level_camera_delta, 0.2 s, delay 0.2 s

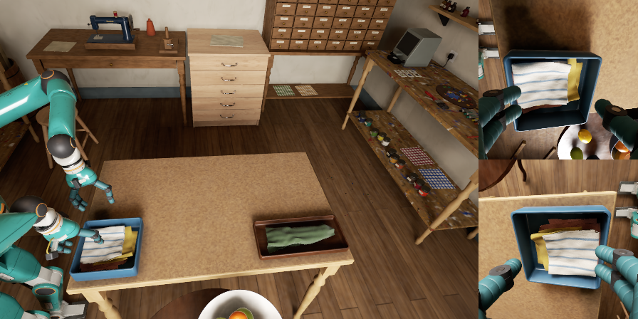R -421 811 444, 17 97 18, -97 20 -12, 82, tips 0 -50 145, 12 49 146, -12 49 147. L -437 810 600, 23 96 -14, 97 -21 13, 82, tips 0 50 145, 12 -49 146, -12 -49 146. Base. Camera 1000, 5 69 72, 100 -7 0

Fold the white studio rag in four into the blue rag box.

R475480480501500495514t500491500i500509500m500509500 L471478511501500494514t500509500i500491500m500491500
